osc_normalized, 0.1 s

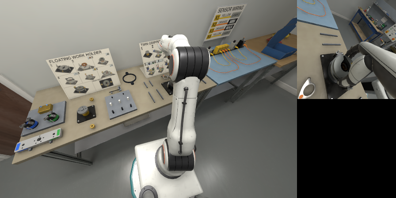R 578 -259 943, 0 0 -100, -57 -82 0, 101, tips 21 4 177, 33 126 178, 9 126 178, -15 61 79, -31 59 72. Base. Camera 15 137 1478, 60 -15 -78, -24 -97 0

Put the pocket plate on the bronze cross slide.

[0.002, 0.003, -0.014, 0.005, -0.007, -0.007, -0.27, 0.000, 0.000, 0.000, 0.000, 0.000, 0.000, 0.000, 0.000, 0.000, 0.000, 0.000, 0.000, 0.000, 0.000, 0.000, 0.000, 0.000, 0.000]
